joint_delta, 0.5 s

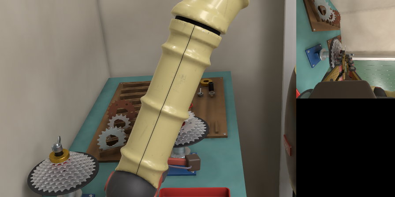R joints -35 37 57 52 -45 107 67, 482 88 137, -22 -97 -12, -3 -12 99, 1. Torso joints 255. Base. Camera 445 867 577, 9 -90 -43, -99 -4 -12

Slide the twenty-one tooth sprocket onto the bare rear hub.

R501508499495503493499499
